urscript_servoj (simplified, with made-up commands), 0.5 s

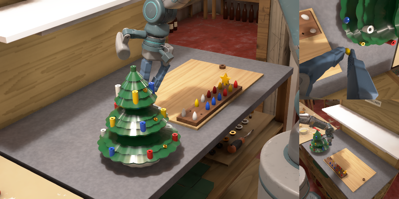R joints -18 18 111 16 43 23, 508 201 136, 8 23 -97, 28 93 24, 13. Torso joints 163. Camera -447 890 690, 72 -53 -45, -61 -79 -6
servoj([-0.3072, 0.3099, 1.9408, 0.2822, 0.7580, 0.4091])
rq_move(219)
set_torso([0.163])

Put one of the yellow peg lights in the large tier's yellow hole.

servoj([-0.4216, 0.4208, 1.8081, 0.3092, 0.8181, 0.2409])
rq_move(230)
